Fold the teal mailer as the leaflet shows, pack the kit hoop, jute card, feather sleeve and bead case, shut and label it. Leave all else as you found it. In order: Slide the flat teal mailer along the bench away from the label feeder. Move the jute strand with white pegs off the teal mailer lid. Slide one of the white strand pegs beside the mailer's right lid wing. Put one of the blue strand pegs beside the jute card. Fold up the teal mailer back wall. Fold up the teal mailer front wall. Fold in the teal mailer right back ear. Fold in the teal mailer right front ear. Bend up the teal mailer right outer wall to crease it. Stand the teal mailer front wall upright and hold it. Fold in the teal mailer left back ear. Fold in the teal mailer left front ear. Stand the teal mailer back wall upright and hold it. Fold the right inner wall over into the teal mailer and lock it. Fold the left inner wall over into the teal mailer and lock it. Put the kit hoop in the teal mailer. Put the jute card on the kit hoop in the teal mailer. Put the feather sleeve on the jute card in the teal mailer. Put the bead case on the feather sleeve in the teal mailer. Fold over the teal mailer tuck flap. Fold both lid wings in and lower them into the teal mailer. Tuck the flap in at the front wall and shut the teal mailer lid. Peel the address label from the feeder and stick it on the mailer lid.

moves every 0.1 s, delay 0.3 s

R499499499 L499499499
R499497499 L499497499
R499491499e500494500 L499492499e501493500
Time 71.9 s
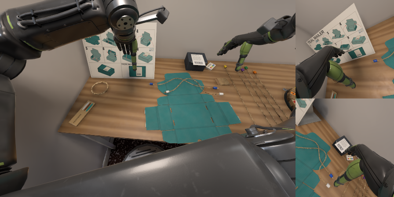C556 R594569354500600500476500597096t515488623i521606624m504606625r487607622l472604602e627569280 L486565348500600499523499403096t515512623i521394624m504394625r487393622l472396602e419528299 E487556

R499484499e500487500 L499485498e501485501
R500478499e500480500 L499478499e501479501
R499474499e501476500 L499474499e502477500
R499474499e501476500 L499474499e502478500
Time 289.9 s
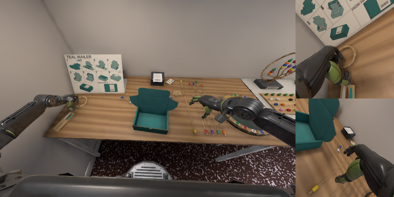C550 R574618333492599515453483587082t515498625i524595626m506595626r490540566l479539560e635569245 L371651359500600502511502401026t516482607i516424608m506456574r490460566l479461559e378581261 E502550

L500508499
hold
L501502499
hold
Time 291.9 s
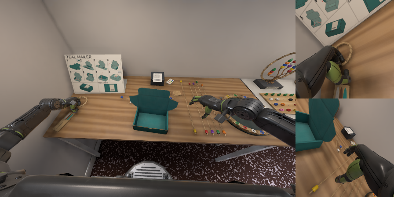C550 R574618333492599515453483587082t515498625i524595626m506595626r490540566l479539560e635569245 L371656359499600502511502401018t517478606i517435608m506456574r490460566l479461559e380584263 E502550

Li500505500
Li500505500
Li501505500
Li501505500
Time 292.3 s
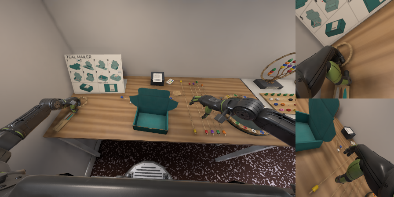C550 R574618333492599515453483587082t515498625i524595626m506595626r490540566l479539560e635569245 L371656359499600502511502401017t517480606i518441608m506456574r490460566l479461559e380584263 E502550

Li501505499
Lt500499500i500501499
Lt500496499i500503498m500500498r500500499l500500499
Lt500493499i500504497m500500497r500500497l501500497
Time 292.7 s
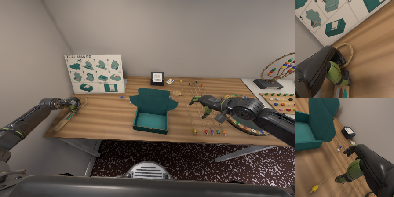C550 R574618333492599515453483587082t515498625i524595626m506595626r490540566l479539560e635569245 L371656359499600502511502401014t517481606i519446608m506456574r490460566l479461559e380584263 E502550

Lt500493499i501505498m500500497
Lt501495499i501504498m500500497r500500497l501499497
Lt501497501i500499502m500500503r500500503l500500503
Lt500500501r500500503l500500503
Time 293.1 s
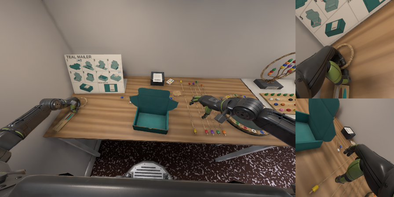C550 R574618333492599515453483587082t515498625i524595626m506595626r490540566l479539560e635569245 L371656359500600502511502401008t517476605i520449606m506456572r490460564l479461558e380584263 E502550

Lt500498500i500502500m500500501r500500501l500500501
Lt500496499i501505497m500500497r500500497l500500497
Ll501500497
Lt500495498i501507496m500500497r500500497l501499497
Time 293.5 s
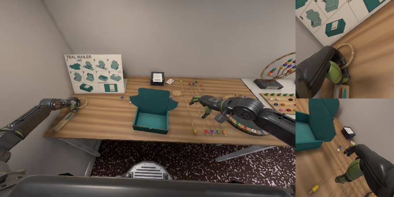C550 R574618333492599515453483587082t515498625i524595626m506595626r490540566l479539560e635569245 L371656359499600502511502401005t517473606i520449607m506457573r490460565l479461559e380584262 E502550

Lm500500497r500500497l501499498
Lm500500497l500500498
Lm500500497r500500497l500500498
L500492499
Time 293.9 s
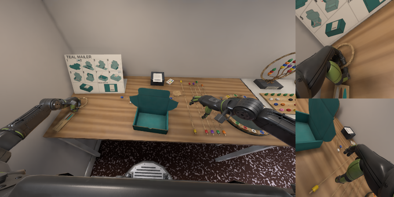C550 R574618333492599515453483587082t515498625i524595626m506595626r490540566l479539560e635569245 L371656359500600502511502401002t517470606i520449608m506456569r490460561l479460555e380584263 E502550

L500480499m500500497r500499497l500499498
L500465499
L500454498
L502449497m500499498r500499499l500499499
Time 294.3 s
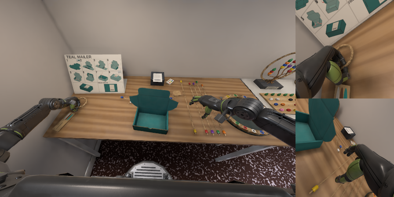C550 R574618333492599515453483587082t515498625i524595626m506595626r490540566l479539560e635569245 L371653359500600502511502401002t518469606i519449608m506456566r490460558l479460553e379582262 E502550

L504448497500502500500
L511456495499506500500
L523471492499513500500i502508494r499499499
L531485489500518500500
